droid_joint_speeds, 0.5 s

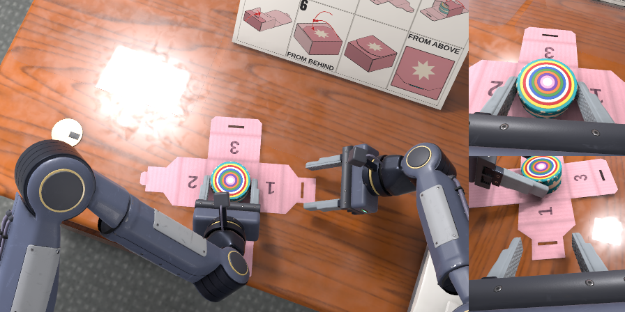R joints 39 56 39 76 -4 68 74, 527 -185 34, -11 76 -64, 99 14 0, 64. L joints -16 66 33 110 57 -81 132, 499 -40 22, 81 12 -57, 15 -99 0, 75. Torso joints 404. Base. Camera 139 -130 1294, 31 7 -95, 22 -97 0

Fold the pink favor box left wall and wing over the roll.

[0.00, 0.06, -0.03, -0.01, -0.02, -0.04, -0.04, 0.42, -0.10, 0.06, 0.02, 0.12, 0.04, -0.15, 0.17, 0.32, 0.000, 0.000, 0.000, 0.000]
